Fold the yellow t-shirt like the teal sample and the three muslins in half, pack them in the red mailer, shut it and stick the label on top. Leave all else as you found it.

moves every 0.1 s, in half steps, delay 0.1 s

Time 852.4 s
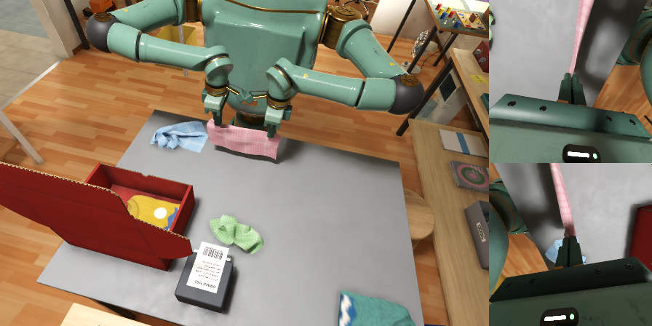C552 R490659414501600500477500403002e419593422 L534659403499600500524500597002e603599382

hold
hold
hold
hold
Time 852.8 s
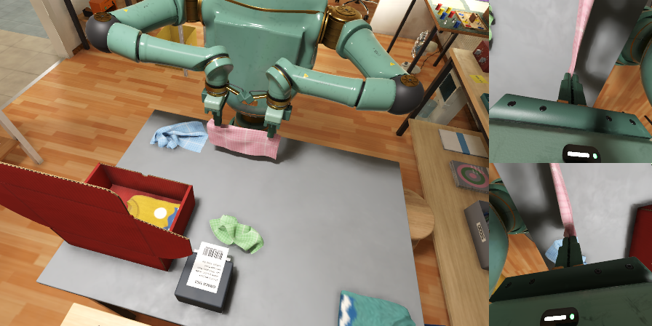C552 R490659414501600500477500403002e419593422 L534659403499600500524500597002e603599382

hold
R494484482496500502500 L497484482496500499500
R489466463492500504500 L494466464492500501500
R487458456489500504500 L491458457490500502500
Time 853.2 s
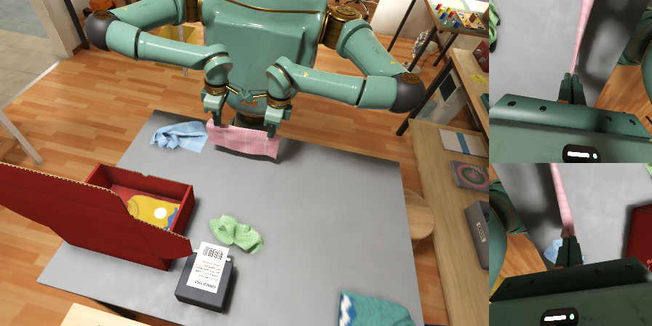C552 R489655410500600497477497403002e418590422 L533655399499600497524503597002e603596382

R487458456489500504500 L491458457487498503500
R487458456489500504500 L490458456487498503500
R487458456489500504500 L490458456489500501500
R488458454489500504500 L491458454489500501500
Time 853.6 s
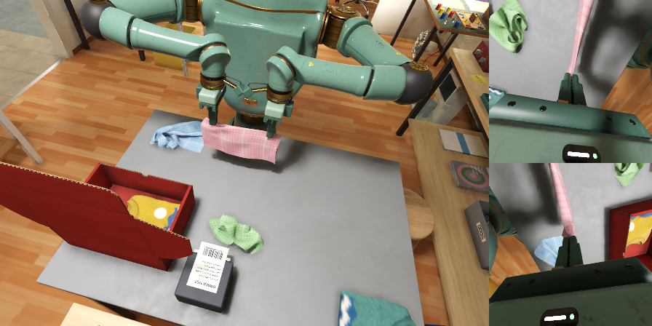C552 R487646401498599489477489403002e418584424 L530646390497599489523511597002e603590383

R488458454489502504500 L493458455489500501500
R487458456489502504500 L491458457487500503500e497476503
R487460459489500504500 L492460460487500503500e496482502
R492476475492500504500 L496476473e496484502
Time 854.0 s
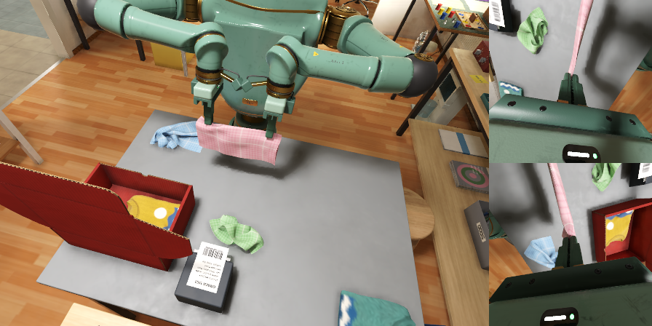C552 R485637391496598481477481404002e418579425 L528637381495598481523520595002e603586383

R496492489
R498500499 L501500498498500499500
hold
hold
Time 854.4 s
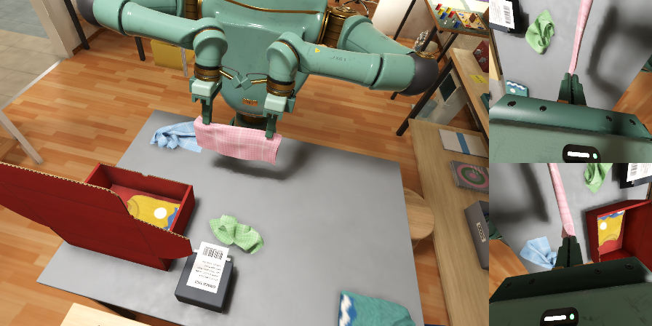C552 R485635390496598480477479405002e419578425 L528636379495598480523521595002e603585383

B500498499
B500489494
B500476486
B500464480
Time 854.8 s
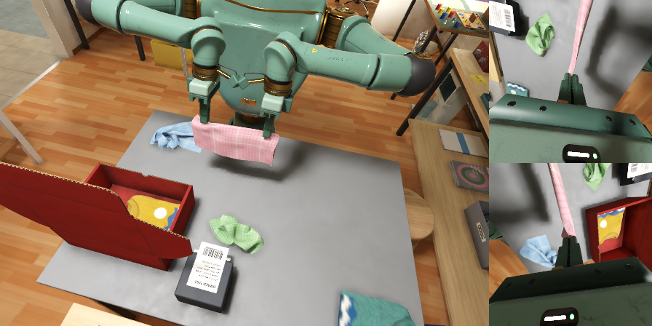C552 R479635392494598480476479405002e412578428 L522636380494598480525521595002e596585383

B500457475
B500454474
B500457476
B500466481
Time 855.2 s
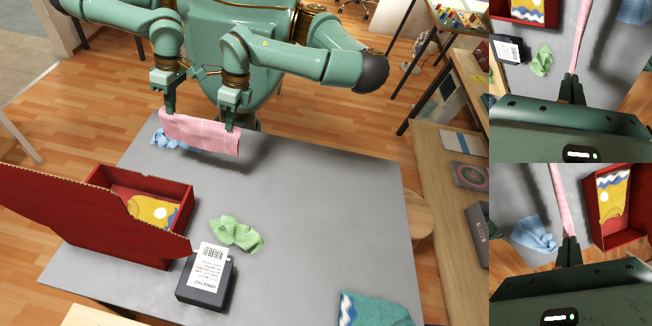C552 R452635400494598480469479407002e390578441 L494636386493598481532521593002e569585383

B500478487
hold
hold
hold
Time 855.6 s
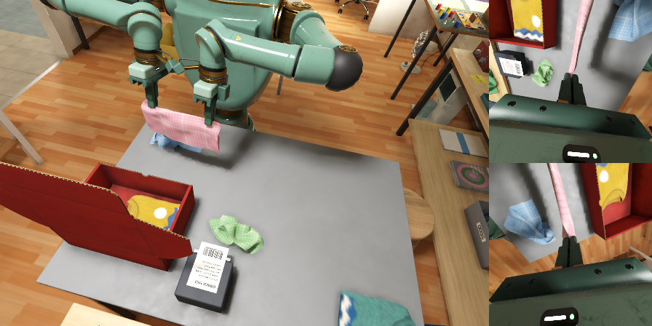C552 R445635403493598480466479408002e383578446 L487636388492598481534521592002e561585383

hold
hold
hold
hold
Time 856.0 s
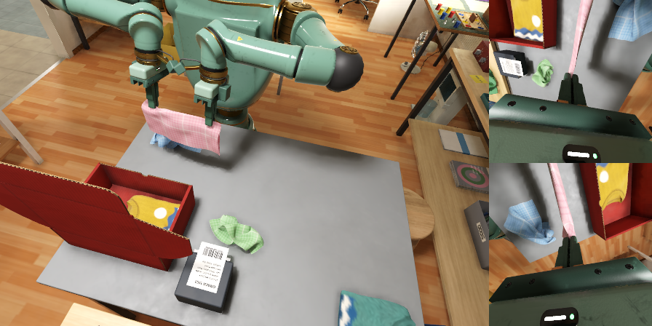C552 R445635403493598480466479408002e383578446 L487636388492598481534521592002e561585383

hold
hold
R499502502500500500500 L499502502500500500500
hold
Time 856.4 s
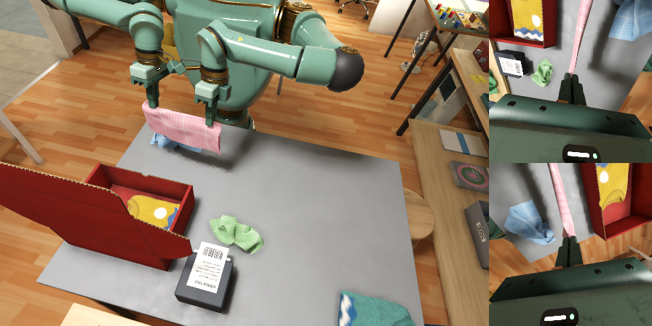C552 R445635403493598480467479408002e383578446 L487636388492598481534521592002e561585383

hold
hold
hold
hold
